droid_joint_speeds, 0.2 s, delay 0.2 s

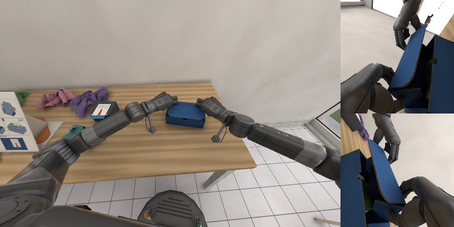R joints 65 49 -81 110 -3 -23 45, 558 -79 917, 70 18 -69, 33 77 55, 24, tips 17 31 123, 23 74 125, 6 66 123, -10 40 64, -21 39 57. L joints 42 43 -50 109 33 -24 -6, 560 91 916, 70 -20 -68, -31 77 -55, 24, tips 16 -31 122, 23 -75 125, 6 -67 123, -10 -40 64, -21 -39 57. Torso joints 269. Base. Head 10 45. Camera 101 14 1357, 66 12 -75, 17 -99 -1

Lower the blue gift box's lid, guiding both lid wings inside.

[-0.01, 0.00, 0.01, -0.01, -0.01, 0.02, 0.00, 0.74, -0.006, -0.023, 0.007, 0.002, 0.006, 0.003, 0.000, 0.009, 0.009, 0.000, 0.000, -0.009, 0.000, 0.001, -0.009, 0.01, 0.00, -0.01, 0.00, 0.01, 0.00, -0.01, 0.74, -0.008, 0.024, 0.005, 0.001, -0.015, 0.003, 0.001, -0.014, 0.004, 0.000, 0.000, -0.010, -0.001, 0.000, -0.005, 0.000, 0.000, 0.000, 0.00, 0.00, 0.00]
